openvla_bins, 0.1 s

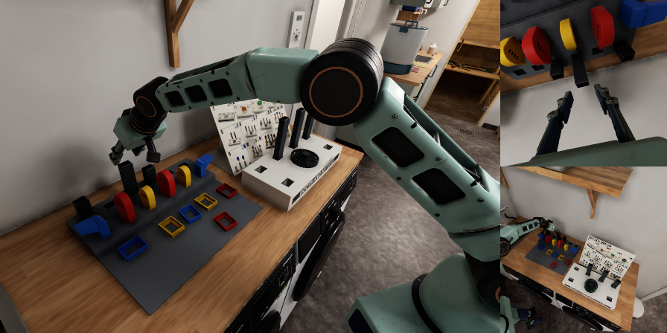R -346 -35 709, -58 36 73, -60 43 -68, 52. Base. Camera 604, 9 -81 -58

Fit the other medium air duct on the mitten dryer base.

128 129 128 128 128 128 96 128 128 128
